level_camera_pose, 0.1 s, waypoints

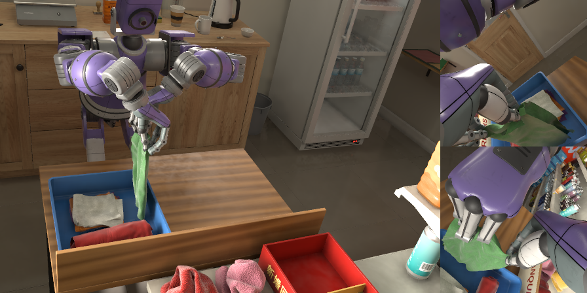R -88 659 1034, -6 99 -12, 92 11 38, 0, tips 15 40 125, 19 53 126, 4 49 126, -13 47 122. L -120 659 1118, -5 99 -14, 92 10 38, 0, tips 12 -37 125, 17 -50 125, 4 -52 126, -12 -47 122. Base. Camera 927, 8 52 85, 99 -16 0
R478665509494599488592511538000t500500500i500500500m500500500r500500500 L470665530495599486592510538000t500500500i500500500m500500500r500500500 B500500500

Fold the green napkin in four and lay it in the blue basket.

R478664509493599487592511538000t502524490i500485495m501492496r500501499 Lt505474490i502514494m501508496 B500499500
